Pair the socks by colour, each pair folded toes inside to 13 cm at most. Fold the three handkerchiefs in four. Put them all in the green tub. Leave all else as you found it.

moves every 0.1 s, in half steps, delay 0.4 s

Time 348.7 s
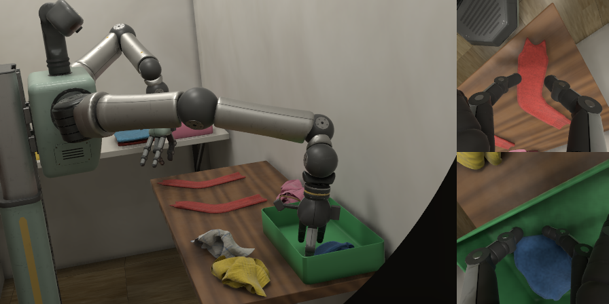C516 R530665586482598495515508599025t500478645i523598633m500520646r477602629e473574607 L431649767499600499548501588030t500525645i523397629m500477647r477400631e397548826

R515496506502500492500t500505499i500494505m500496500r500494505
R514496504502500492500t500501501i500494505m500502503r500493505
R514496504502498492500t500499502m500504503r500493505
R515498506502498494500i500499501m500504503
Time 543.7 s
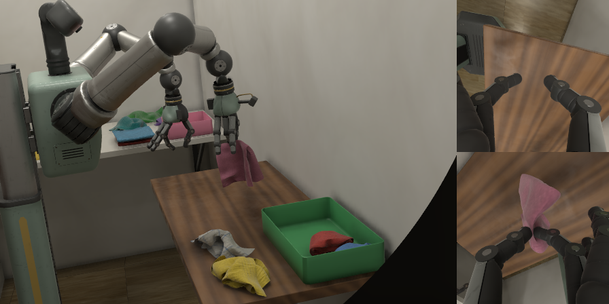C516 R492619695509599508465510407000t500490644i523578645m500508645r477578645e462532619 L442642782500600500592500538029t500524645i523399631m500477647r477398630e390547829

R532494432504528501500
R535494429503528503500
R538494427501528502500
R538494427501528502500e488510468
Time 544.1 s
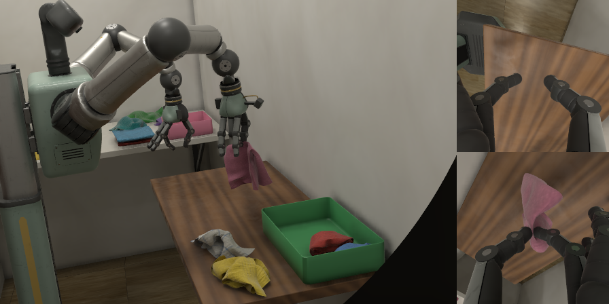C516 R498618683511599508447512416000t500490644i523578645m500508645r477578645e460535609 L442642782500600500592500538029t500524645i523399631m500477647r477398630e390547829

R535496429502528501500e487510470
R533496430502526501500e489512472
R531496429501526502500e490512475
R530496431503528503500e491512477
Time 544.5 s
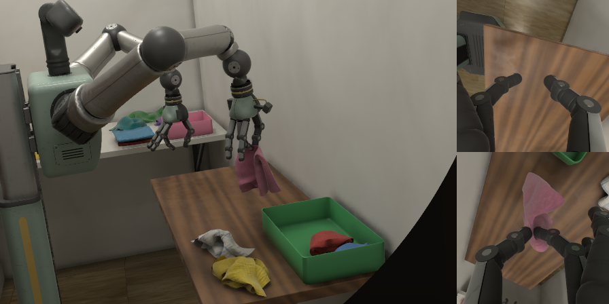C516 R506617668510599508431513429000t500490644i523578645m500508645r477578645e457539600 L442642782500600500592500538029t500524645i523399631m500477647r477398630e390547829

R527498435502528501500
R522498438502526501500
R519498441501526502500
R517502442499522504500
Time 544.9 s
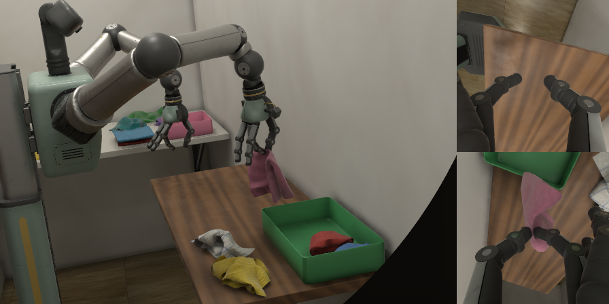C516 R514616652510599508418513445000t500490644i523578645m500508645r477578645e454541594 L442642782500600500592500538029t500524645i523399631m500477647r477398630e390547829

R517510442497518505500
R514516446497516505500
R512520455497516505500
R508522469497514505500
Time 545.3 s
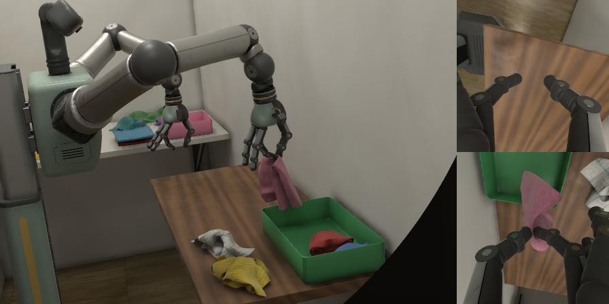C516 R519616639510599508408513462000t500490644i523578645m500508645r477578645e452544590 L442642782500600500592500538029t500524645i523399631m500477647r477398630e390547829

R503522482497512505500
R496522491497506503500
R491522496495502503500e506500508
R486524498497500503500
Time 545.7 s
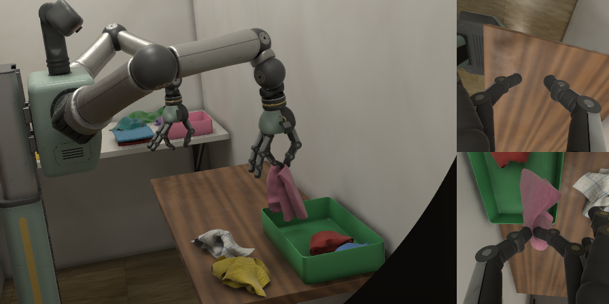C516 R522620628506600505404508474000t500490644i523578645m500508645r477578645e454546590 L442642782500600500592500538029t500524645i523399631m500477647r477398630e390547829

R484524498497500503500
R483524495497500503500
R483522495
R484520498499500502500
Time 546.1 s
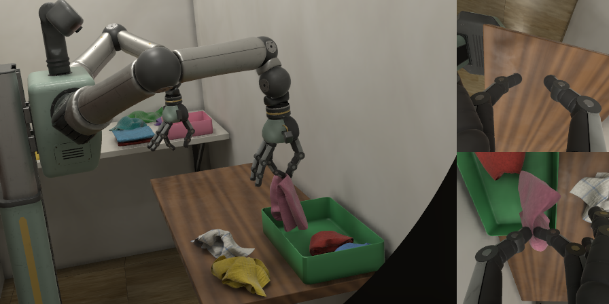C516 R522626626503600502403504477000t500490644i523578645m500508645r477578645e455547591 L442642782500600500592500538029t500524645i523399631m500477647r477398630e390547829

R486516496499500502500
R488512497498500501500
R488510497498500501500
hold
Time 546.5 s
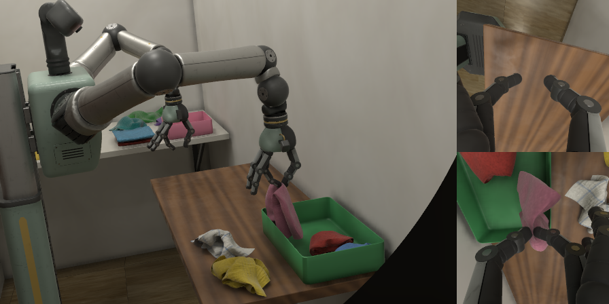C516 R518631625501600501403501477000t500490644i523578645m500508645r477578645e454550589 L442642782500600500592500538029t500524645i523399631m500477647r477398630e390547829

R496500501
R498498501
hold
hold
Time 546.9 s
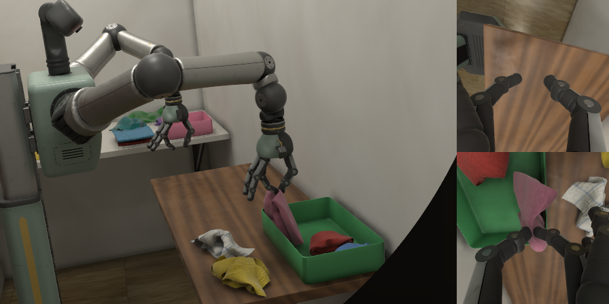C516 R516634625500600500403500477000t500490644i523578645m500508645r477578645e454551588 L442642782500600500592500538029t500524645i523399631m500477647r477398630e390547829

hold
hold
R497496503
hold
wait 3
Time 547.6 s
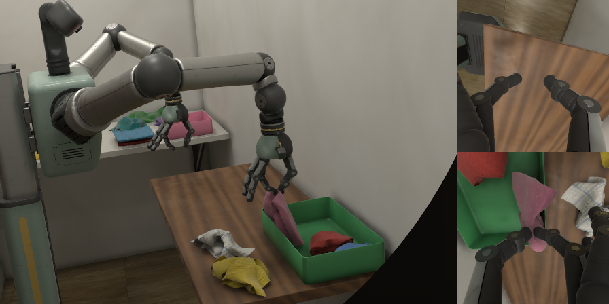C516 R516634625500600500403500477000t500490644i523578645m500508645r477578645e454551588 L442642782500600500592500538029t500524645i523399631m500477647r477398630e390547829

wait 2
R486498496
R475498493
R470498490
R471500491
R475500492
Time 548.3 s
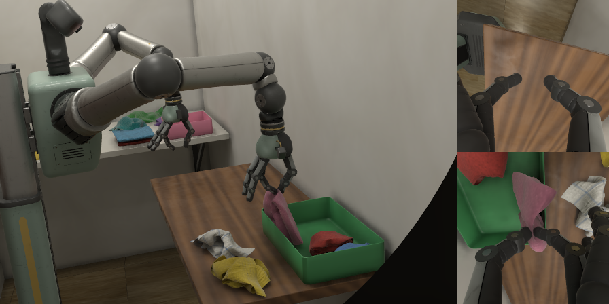C516 R516634625500600500403500477000t500490644i523578645m500508645r477578645e454551588 L442642782500600500592500538029t500524645i523399631m500477647r477398630e390547829

R481500495e490498491
R486500496
R490502497
R498508499
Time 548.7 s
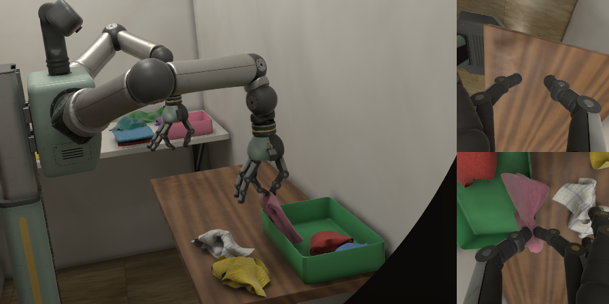C516 R510634623500600500403500477000t500490644i523578645m500508645r477578645e450553583 L442642782500600500592500538029t500524645i523399631m500477647r477398630e390547829

R503516503
R509518504
R511514505
R517510506
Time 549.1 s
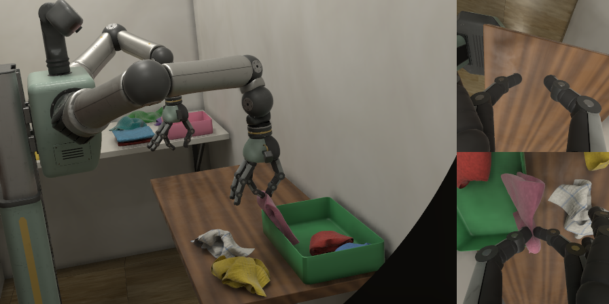C516 R508635622500600500403500477000t500490644i523578645m500508645r477578645e449553582 L442642782500600500592500538029t500524645i523399631m500477647r477398630e390547829

R525510508
R530508512
R532508512
R534506513
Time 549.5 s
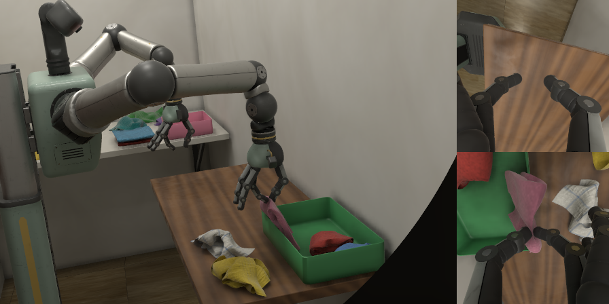C516 R512639623500600500403500477000t500490644i523578645m500508645r477578645e452553584 L442642782500600500592500538029t500524645i523399631m500477647r477398630e390547829

R534508511
R532510510
R530512510
R529514509
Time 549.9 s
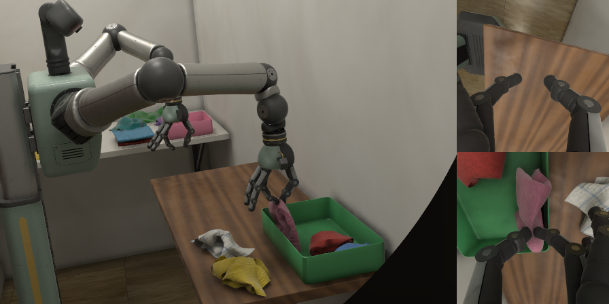C516 R519641626499600500403499477000t500490644i523578645m500508645r477578645e457553590 L442642782500600500592500538029t500524645i523399631m500477647r477398630e390547829

R529514509
R528516511
R527518509
R525518508
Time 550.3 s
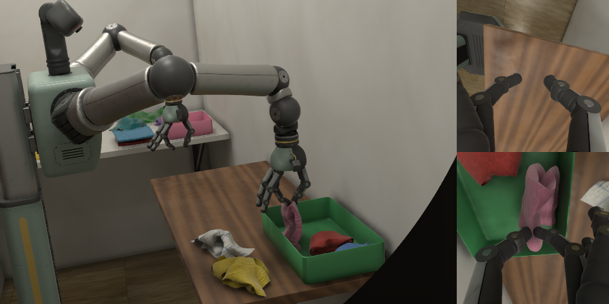C516 R526644628499600500403499477000t500490644i523578645m500508645r477578645e462554597 L442642782500600500592500538029t500524645i523399631m500477647r477398630e390547829

R521518507
R517520506
R515520506
R513522505
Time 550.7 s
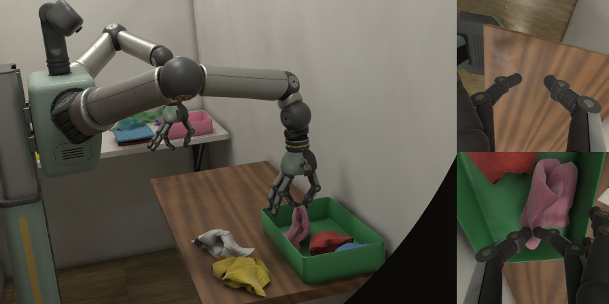C516 R533649630499600500403499477000t500490644i523578645m500508645r477578645e467556603 L442642782500600500592500538029t500524645i523399631m500477647r477398630e390547829

R511522505
R511524505
R508524502
R508522502e511524513
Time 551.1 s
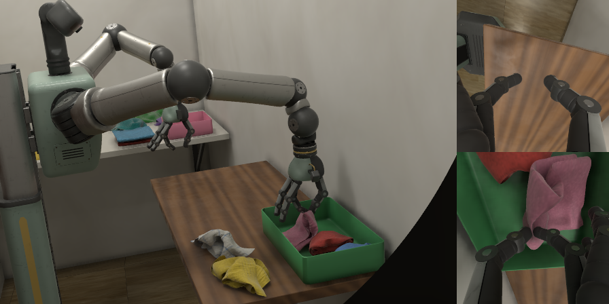C516 R536654631499600500403499477000t500490644i523578645m500508645r477578645e470559607 L442642782500600500592500538029t500524645i523399631m500477647r477398630e390547829

R505522503e512530511
R503522503e510526511
R502520501e508522510
R500512500e506518508
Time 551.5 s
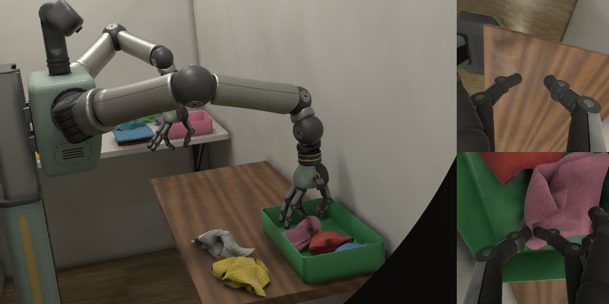C516 R539659632499600500403499477000t500490644i523578645m500508645r477578645e472563610 L442642782500600500592500538029t500524645i523399631m500477647r477398630e390547829

Re503506505
hold
R498496501
hold
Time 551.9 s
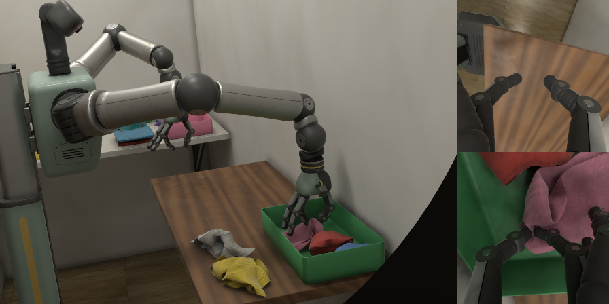C516 R540664632499600500403499477000t500490644i523578645m500508645r477578645e473567611 L442642782500600500592500538029t500524645i523399631m500477647r477398630e390547829

R498498501
R497494503
R496490507
R497490512
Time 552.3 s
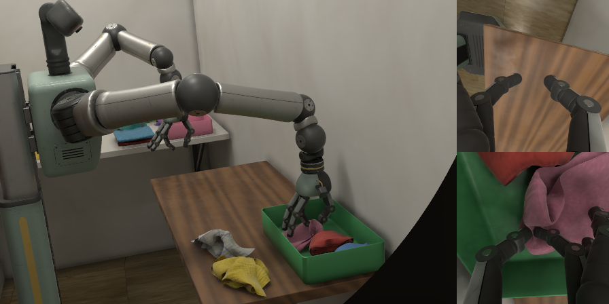C516 R540664632499600500403499477000t500490644i523578645m500508645r477578645e473567611 L442642782500600500592500538029t500524645i523399631m500477647r477398630e390547829

R497494512
R497498512
R497504512
R497508510
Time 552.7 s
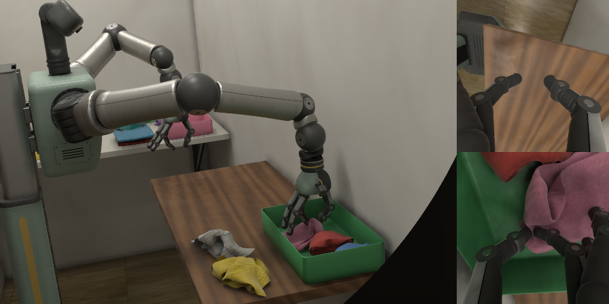C516 R540662634499600500403499477000t500490644i523578645m500508645r477578645e473566611 L442642782500600500592500538029t500524645i523399631m500477647r477398630e390547829

R497510505
R497504503
R498500501
hold
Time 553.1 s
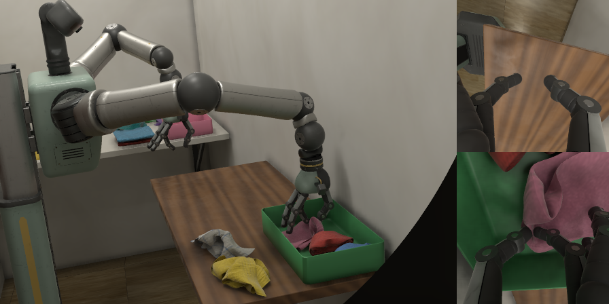C516 R540663636499600500403499477000t500490644i523578645m500508645r477578645e474567612 L442642782500600500592500538029t500524645i523399631m500477647r477398630e390547829

hold
R498496499t500505498i500502499m500492497r500502499
R496496499t500501499i500511494m500497499r500511494
R496494499t500497501i500517490m500503501r500514492
Rt500496501i500517489m500505501r500518489
R496494499t500493501i500514490m500508502r500515489
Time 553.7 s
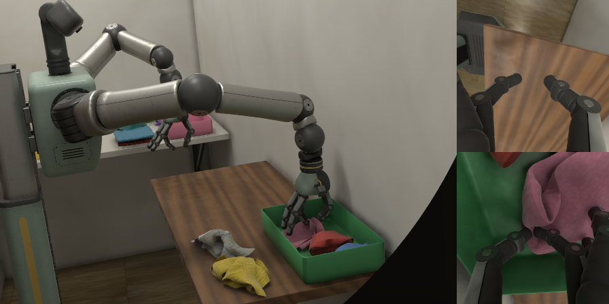C516 R540664636499600500403499477000t500490644i523578645m500508645r477578645e474567612 L442642782500600500592500538029t500524645i523399631m500477647r477398630e390547829

Rt500497501i500509493m500504501r500510492
R496496501t500495500m500504500
R496496501t500498500i500502498m500501500r500503498
R496494499t500495500m500504500
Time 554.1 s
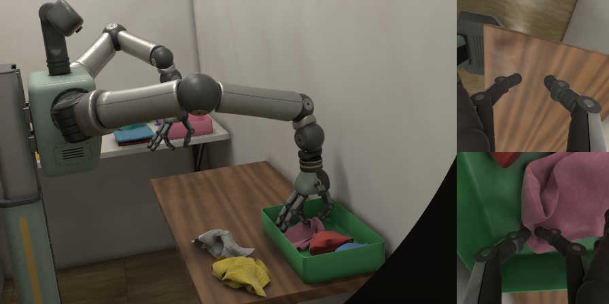C516 R540663636499600500403499477010t500485645i523599632m500513647r477599632e474567612 L442642782500600500592500538029t500524645i523399631m500477647r477398630e390547829

Rm500504500r500503497
hold
hold
hold
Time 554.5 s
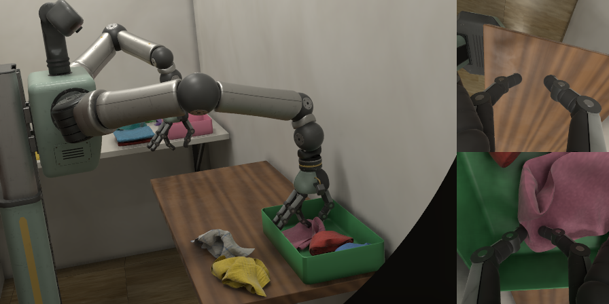C516 R539663636499600500403499477015t500483645i523602630m500515647r477601631e474567611 L442642782500600500592500538029t500524645i523399631m500477647r477398630e390547829

hold
R496482499t500499500m500501500
R496464499t500498500m500502500
R494452498
R490444497
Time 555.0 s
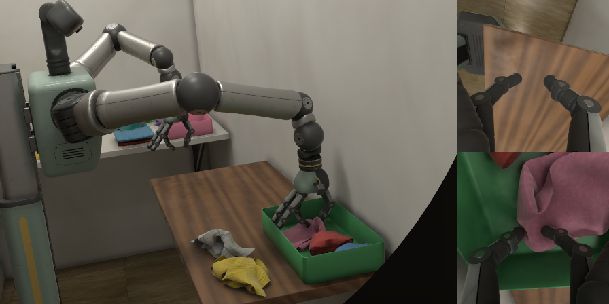C516 R539663636499600500403499477021t500480645i523602629m500519646r477602629e474567611 L442642782500600500592500538029t500524645i523399631m500477647r477398630e390547829

R489442495t500499500m500501500
R487440495t500499500m500501500
R481444493t500498500m500502500
R475450492m500501500
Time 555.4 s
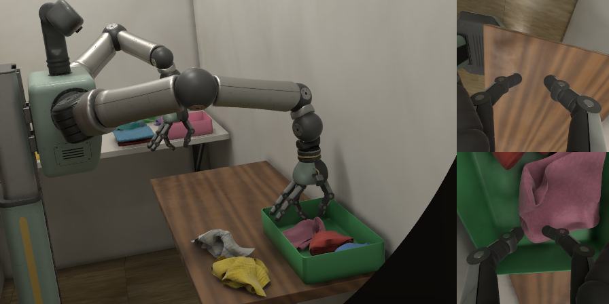C516 R539654636500600500403500477025t500478645i523602629m500520647r477603629e472562610 L442642782500600500592500538029t500524645i523399631m500477647r477398630e390547829

R475460493t500498500m500502500
R479468494
R486482496
hold
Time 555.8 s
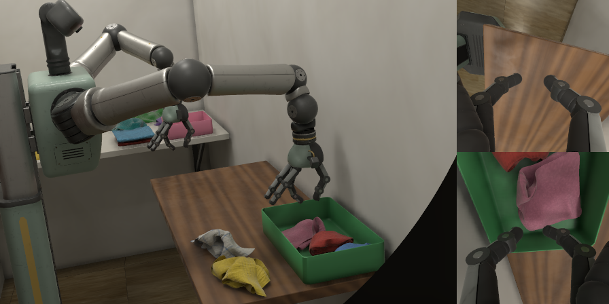C516 R534641634500600500403500477028t500476645i523602629m500522647r477603629e469556606 L442642782500600500592500538029t500524645i523399631m500477647r477398630e390547829

hold
hold
R502510501499500502500t500501500m500498500
R506522502t500503500
